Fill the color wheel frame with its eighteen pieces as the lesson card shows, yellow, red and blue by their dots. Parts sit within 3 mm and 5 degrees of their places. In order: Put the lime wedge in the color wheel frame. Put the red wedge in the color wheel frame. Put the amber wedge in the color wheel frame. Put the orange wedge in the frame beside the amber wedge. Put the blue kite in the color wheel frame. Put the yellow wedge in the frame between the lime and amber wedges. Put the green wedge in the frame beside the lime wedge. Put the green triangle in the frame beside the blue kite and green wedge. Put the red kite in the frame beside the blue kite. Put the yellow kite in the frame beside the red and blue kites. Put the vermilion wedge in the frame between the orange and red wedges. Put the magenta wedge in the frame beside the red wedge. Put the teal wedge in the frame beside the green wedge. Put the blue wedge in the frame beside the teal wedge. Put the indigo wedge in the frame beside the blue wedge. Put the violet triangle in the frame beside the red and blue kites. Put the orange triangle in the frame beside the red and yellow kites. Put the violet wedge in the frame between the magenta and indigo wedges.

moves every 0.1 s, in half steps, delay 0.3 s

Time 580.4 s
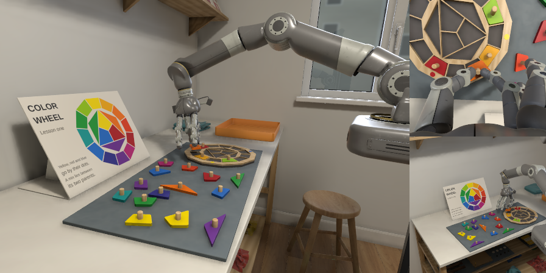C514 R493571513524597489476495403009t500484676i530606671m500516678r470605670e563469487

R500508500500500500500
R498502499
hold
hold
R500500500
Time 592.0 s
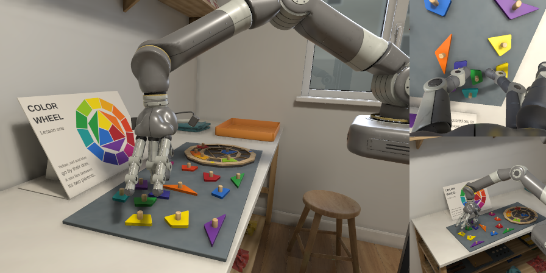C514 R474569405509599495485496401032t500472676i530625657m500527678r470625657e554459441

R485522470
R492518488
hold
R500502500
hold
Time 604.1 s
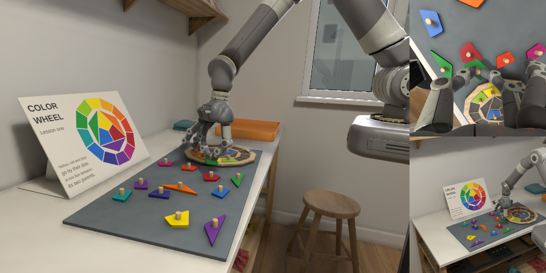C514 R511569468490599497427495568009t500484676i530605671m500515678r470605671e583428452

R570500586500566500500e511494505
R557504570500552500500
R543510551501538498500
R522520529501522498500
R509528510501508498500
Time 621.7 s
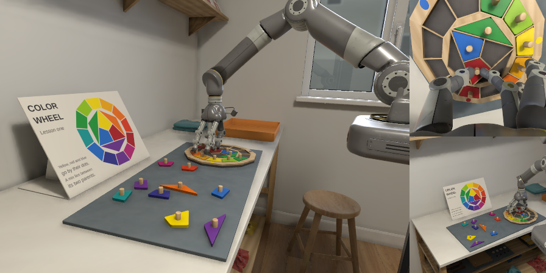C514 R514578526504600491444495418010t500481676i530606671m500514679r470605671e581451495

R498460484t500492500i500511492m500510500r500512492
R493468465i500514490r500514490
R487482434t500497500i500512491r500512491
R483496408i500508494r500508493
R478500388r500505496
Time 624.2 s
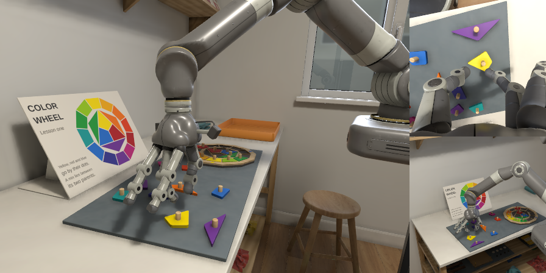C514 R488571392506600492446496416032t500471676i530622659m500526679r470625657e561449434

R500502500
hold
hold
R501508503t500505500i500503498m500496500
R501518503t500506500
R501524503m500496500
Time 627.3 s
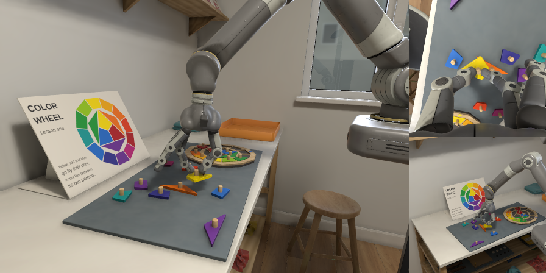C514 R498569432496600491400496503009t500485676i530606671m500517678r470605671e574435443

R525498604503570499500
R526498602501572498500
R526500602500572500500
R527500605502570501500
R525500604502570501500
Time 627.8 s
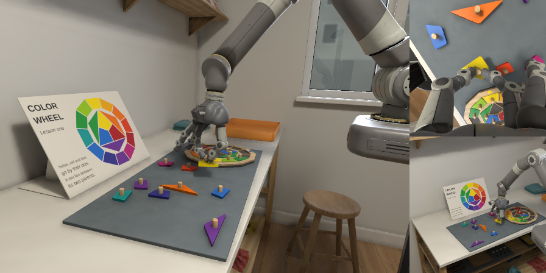C514 R505569461491600496426496567009t500485676i530606671m500517678r470605671e579431447

R526500602501570498500
R526500602501570498500
R523500599502570501500
R524502593502566501500
R517504577502552501500
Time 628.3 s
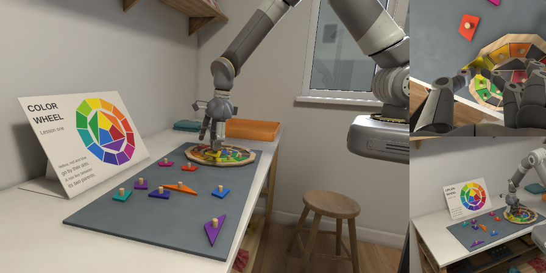C514 R512569490491600503486496599009t500485676i530606671m500517678r470605671e579431451

R513510556501538498500
R506518531501520498500
R503526512502508501500
R501524503
R501518498
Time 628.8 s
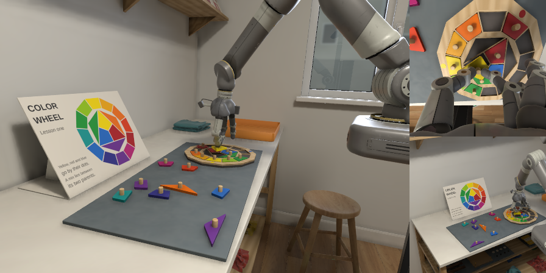C514 R517571511494600507537496593009t500485676i530606671m500517678r470605671e575436455

R500510500
hold
hold
hold
hold
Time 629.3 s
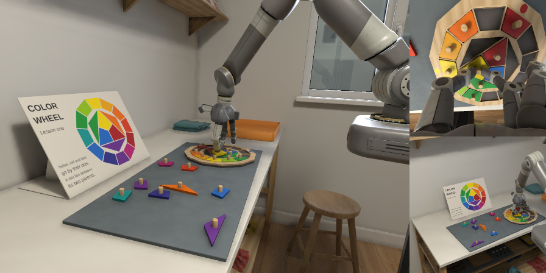C514 R517576512494600507538495592009t500485676i530606671m500517678r470605671e572438456

R500500500500502500500
R500502500
R500504500
R500506500
R500508500
R500508500
R500508500
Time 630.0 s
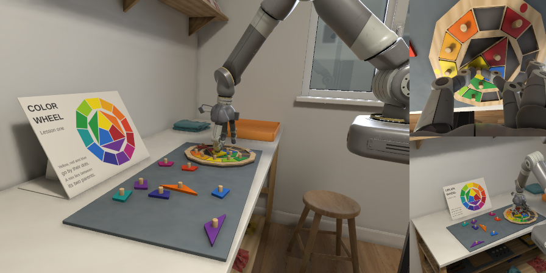C514 R517576512494600508539495592009t500485676i530606671m500517678r470605671e571439456

hold
hold
R500500500
hold
Rt500503499m500495498
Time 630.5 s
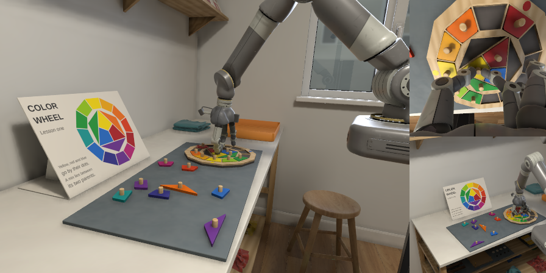C514 R517578512494600508539495592009t500485676i530606671m500517678r470605671e571440457

Rt500501500m500498500
R500498500t500499500m500501500
R500496500t500498500m500502500
R500492500t500496500m500503500
R500478500t500495500m500504500
R499464497t500489500i500509494m500509500r500509494
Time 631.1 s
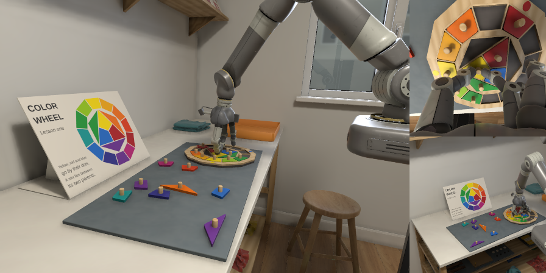C514 R517578512494600508539495592010t500484676i530606671m500517678r470605671e571440457

R492462488i500514491m500506500r500514491
R482468477i500514490m500504500r500514490
R465484455500498500500i500509492r500510492
R449496435t500498500i500504496
R436500421500498500500r500503497
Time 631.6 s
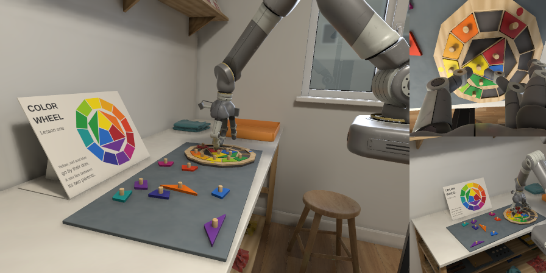C514 R517571511494600508539495592027t500475676i530614666m500525678r470613666e574436454

R431500412500496500500r500503497
R431502412
R435506418500498500500r500503497
R448516432
R462522451500498500500
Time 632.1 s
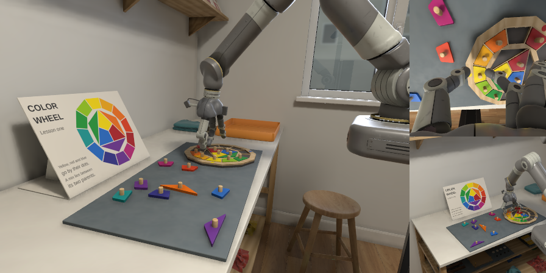C514 R502569492493600507537495593032t500471676i530618662m500526678r470618663e570438444

R479522474
R492518488r500506495
R497508497
R500502500
Rr500505496
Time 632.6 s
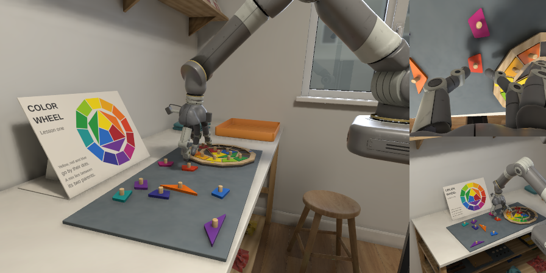C514 R489573476494600508536495593032t500471676i530619662m500526678r470615665e564445435

Rr500505496
Rt500505500i500506494m500496500r500506495
R499508502t500506500m500495500
R499518502t500506500m500495500
R499524502t500506500m500495500
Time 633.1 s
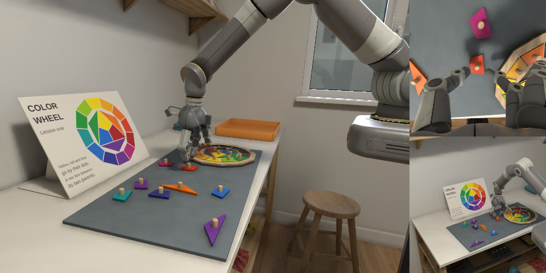C514 R489575476494600508536495593032t500471676i530619662m500526678r470621661e564446435

R500522500t500506500i500506495m500495500
R500514500t500506500m500495500
R502508501t500506500m500495500
Rt500506500m500495500
Rt500501500m500498500
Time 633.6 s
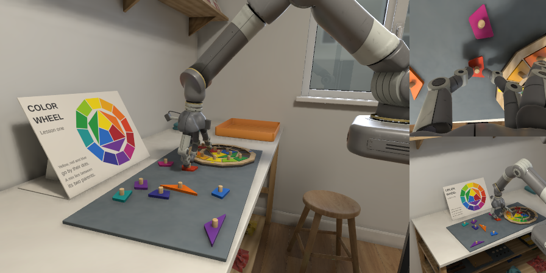C514 R489579476494600508535495593017t500479676i530620661m500519678r470624657e562448436

Rt500503498i500499501m500495498r500499501
Rt500504498i500495504m500493497r500495504
Rt500506498i500493506m500493497r500493506
R500500500i500493506r500493506
R500498500i500492506r500492506
R500484500i500495504r500495504
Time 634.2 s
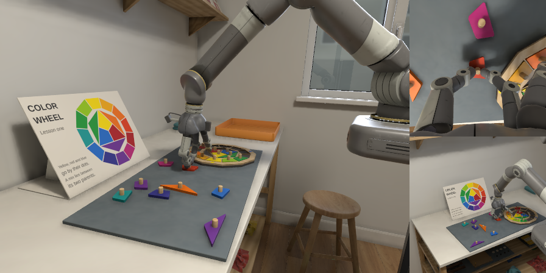C514 R489580476494600508536495593009t500483676i530623659m500515678r470623659e561449436

R499468502500498500500
R501456509500492500500t500504498i500498501r500497502
R502452520500484500500i500499500r500499500
R504464541500468500500
R507482560498452499500i500496502r500498501
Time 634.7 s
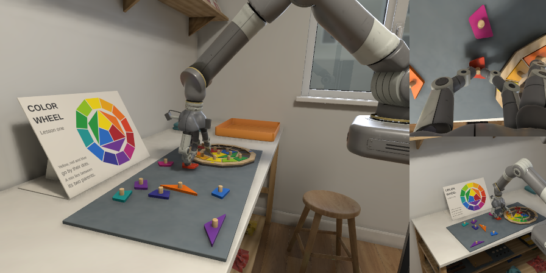C514 R489577476494600508535495594009t500484676i530614666m500516678r470614666e563447436

R508494573498442499500i500494504r500494503
R509498582500434500500
R510500583500432500500
R510500585497432501500
R510500585497432501500
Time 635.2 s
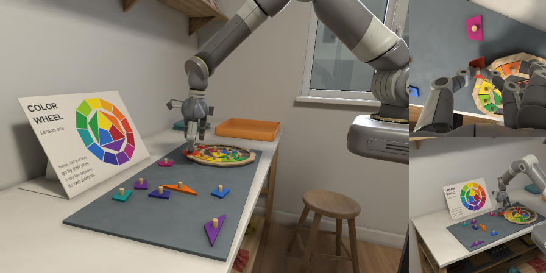C514 R490569489492600505499495600009t500484676i530609669m500516678r470610668e567442448

R510498585500432500500
R509500580500434500500
R509502576500438500500
R508506564500450500500
R505510545499464502500
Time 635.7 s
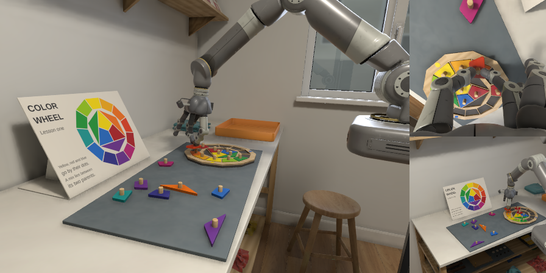C514 R493569512491600498437496578009t500484676i530606671m500516678r470606670e570446471

R502518525501480503500
R501526509502492501500
R500524500
R500518500
R500510500
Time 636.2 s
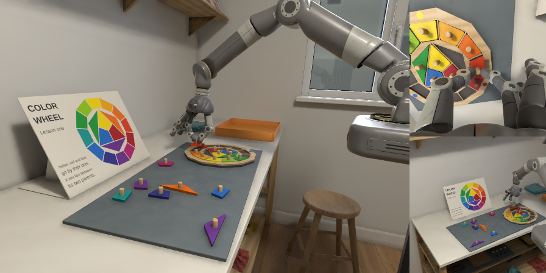C514 R494571527492599494411495545009t500484676i530606671m500516678r470606670e571453484

R500504500
hold
hold
hold
R500502500500498500500
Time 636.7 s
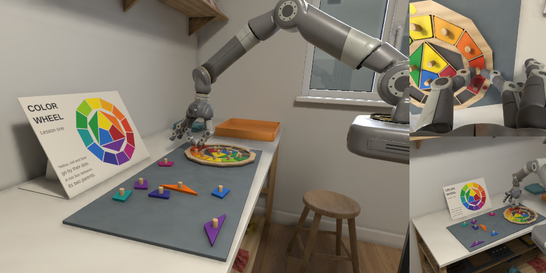C514 R494576527492600494411495544009t500484676i530606671m500516678r470606670e570455485

R500506500
R500508500
R500508500
R500508500
R500506500
hold
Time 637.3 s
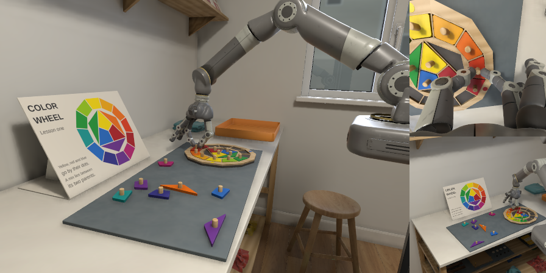C514 R494577527492600494410495544009t500484676i530606671m500516678r470606670e570456485

hold
R500500500t500502499m500496499
R500498500t500501500m500499500
R500496500t500499500m500502500
R500492500t500497500m500503500
R500478500t500496500m500504500
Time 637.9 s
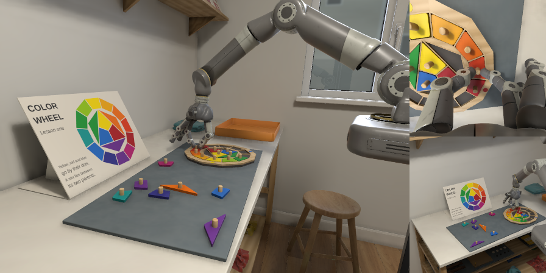C514 R494578527492600494410495544009t500483676i530606671m500516678r470606670e569456486

R499464497t500491500i500505497m500507500r500505497
R493462486500504500500t500490500i500511492m500508500r500511493
R481470472498510499500i500514490r500512492
R465482448498520499500i500512491r500510493
R451494425500528500500i500508494r500508494
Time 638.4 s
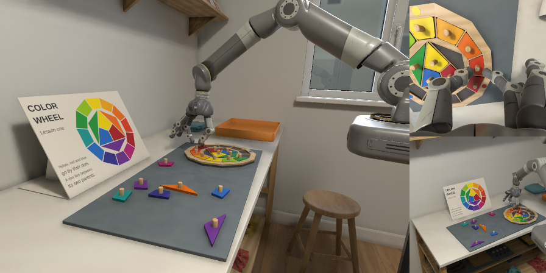C514 R494572527492600495410495544022t500477676i530609669m500522678r470608669e571454485

R438500406501534498500r500506495
R432502399501536498500i500502498
R433504398500536500500r500502498
R437504404502534501500
R449512422502528501500i500503497
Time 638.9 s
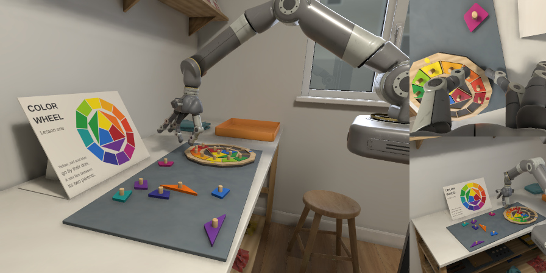C514 R481569508492600496424496565032t500471676i530623659m500526678r470623658e566452473

R463522443499520502500
R480524470499512502500
R492518488
R497508497
hold
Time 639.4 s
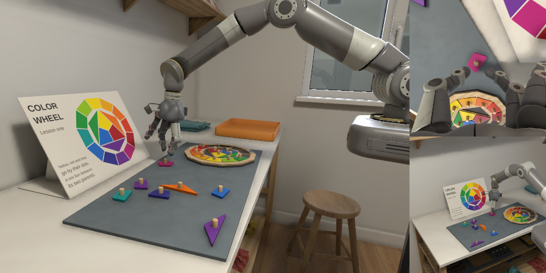C514 R467573486491600499444496583032t500471676i530622659m500527678r470624657e557458458

hold
hold
R500510500t500505500i500502498m500495500
R499520502t500506500m500494500
R499522502m500494500
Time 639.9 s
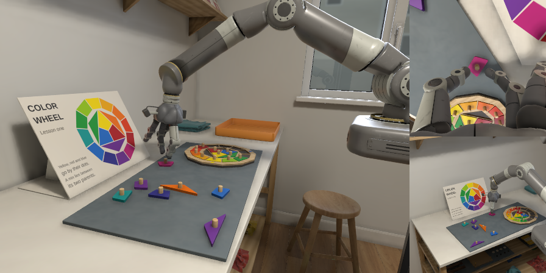C514 R467574486490600499445496583032t500471676i530622659m500527678r470624657e556459457

R500520500t500506500i500503497m500494500
R501514498t500506500m500494500
R500510500t500506500m500494500
R500504500t500506500m500494500
Rt500506500m500494500
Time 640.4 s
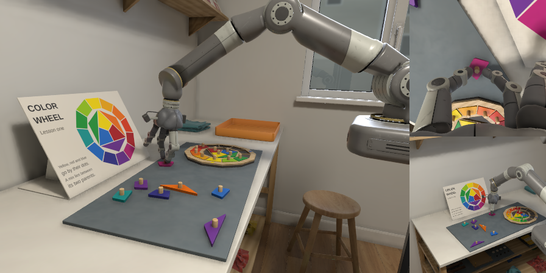C514 R467579486491600499445496583018t500478676i530621660m500519678r470624657e555462458

Rt500502499m500496498
Rt500503498i500500499m500493496r500495504
Ri500497502r500493506
Rt500506498i500497503m500491497r500493506
R500498500i500499501m500492498r500493505
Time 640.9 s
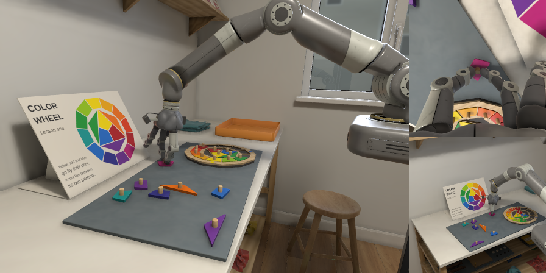C514 R467580486490600499445496583009t500483677i530621661m500515679r470624657e554462458

R500484500r500492506
R501468503i500499501r500492505
R511456511r500493504
R520452524r500494504
R536464548500498500500
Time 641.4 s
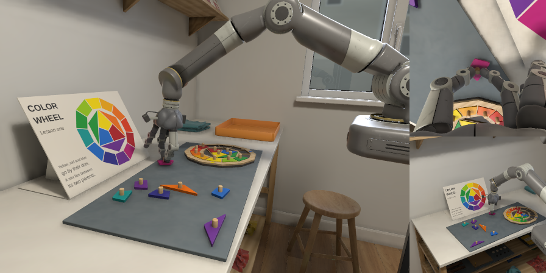C514 R467578486490600499445496583009t500483676i530616665m500514679r470613666e555462458

R552482568500494500500
R564494586498492499500
R573498594499492497500e531478544
R576498597501494498500
R577500596500494500500
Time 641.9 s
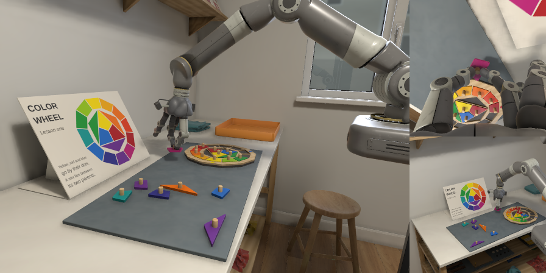C514 R476569498490599499442495581009t500483676i530615666m500514679r470606671e561453462

R576500597500492500500
R576500597500492500500
R573498594501492498500
R569500588501494498500
R556506572500496500500
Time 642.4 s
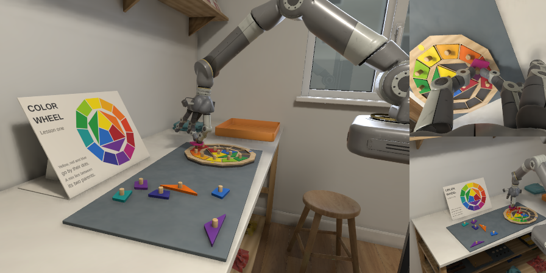C514 R497569525490599498436495577009t500483676i530615666m500514679r470605671e570448476

R541510552500496500500
R522518529
R508526512
R503526503
R502518501
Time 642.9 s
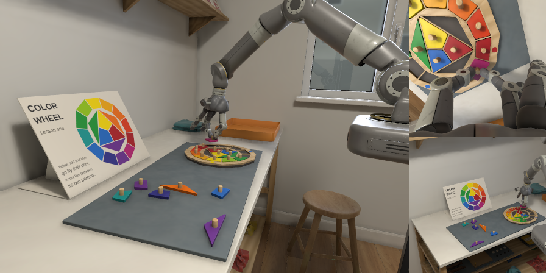C514 R512571545490600497432495573009t500483676i530615666m500514679r470605671e578448488

R500508500
hold
hold
hold
hold
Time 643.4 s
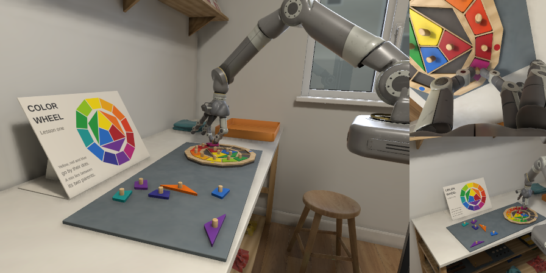C514 R513576546491600498432495574009t500483676i530615666m500514679r470605671e577451490

R500502500
hold
R500504500
R500506500
R500508500
R500508500
R500508500
